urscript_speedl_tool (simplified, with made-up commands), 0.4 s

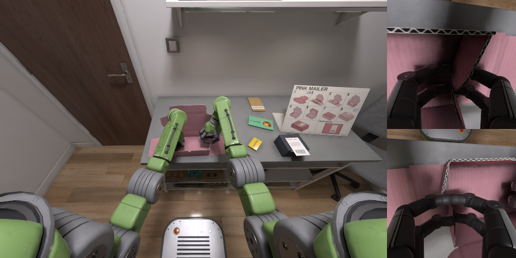R 83 636 442, -20 97 -12, -98 -21 -2, 0, tips 19 -6 129, 18 4 130, -18 10 131, -18 -2 124. L -117 679 431, -16 99 0, -99 -16 -5, 1, tips 18 11 131, 18 -6 130, -18 -9 130, -18 9 131. Base. Head 0 50. Camera 684, 0 76 64, 100 0 0

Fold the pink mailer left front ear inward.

right: speedl(in_tool([0.003, 0.000, -0.004, 0.00, 0.00, 0.00]), a=5)
right: rq_move(255)
right: set_thumb([0.000, 0.003, -0.002])
right: set_index([0.000, -0.005, -0.005])
right: set_middle([0.000, -0.006, -0.006])
right: set_ring([0.000, 0.005, -0.005])
left: speedl(in_tool([0.003, -0.005, 0.032, 0.00, 0.00, 0.00]), a=5)
left: rq_move(255)
left: set_thumb([0.002, -0.020, -0.016])
left: set_index([0.000, 0.027, -0.024])
left: set_middle([0.000, 0.027, -0.025])
left: set_ring([0.000, -0.028, -0.025])
set_base([0.000, 0.000, 0.000])
set_head([0.00, 0.00])
